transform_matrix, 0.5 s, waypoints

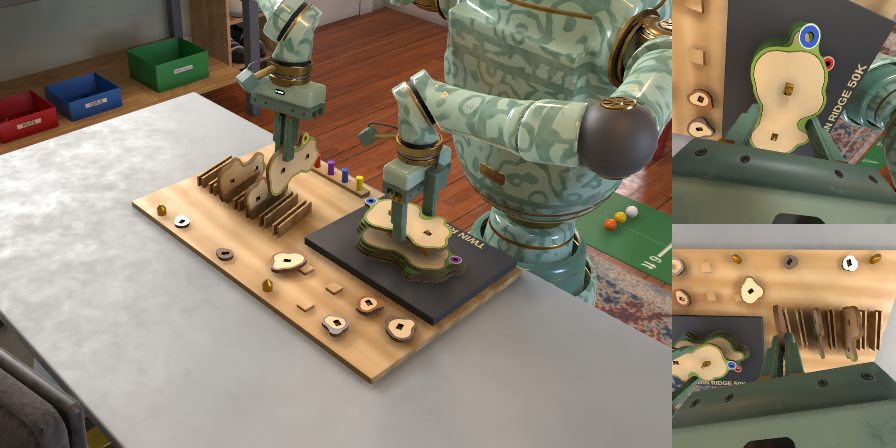R 537 -130 164, 12 4 -99, 34 -94 0, 5. L 426 68 92, -5 0 -100, -99 -16 5, 65. Base. Camera 1154 757 755, -53 -64 -56, -78 62 3
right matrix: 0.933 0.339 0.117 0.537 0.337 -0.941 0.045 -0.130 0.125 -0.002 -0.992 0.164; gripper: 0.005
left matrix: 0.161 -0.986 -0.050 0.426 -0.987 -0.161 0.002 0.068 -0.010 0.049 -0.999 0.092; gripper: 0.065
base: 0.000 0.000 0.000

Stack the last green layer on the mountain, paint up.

right gripper: 0.000
left matrix: 0.161 -0.987 -0.025 0.426 -0.987 -0.161 0.004 0.068 -0.008 0.024 -1.000 0.088; gripper: 0.056
